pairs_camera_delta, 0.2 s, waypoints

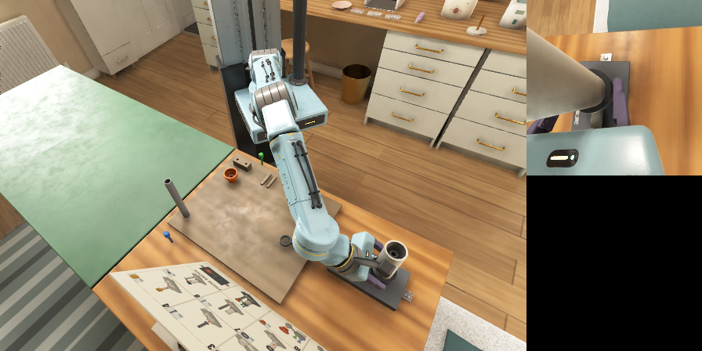R 256 236 609, 78 59 22, -40 73 -55, 72. Camera 701, -8 -63 -77

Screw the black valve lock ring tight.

position x=+4 y=+0 z=+1 rotation rx=-0.6 ry=-4.4 rz=-5.4 grip=-21
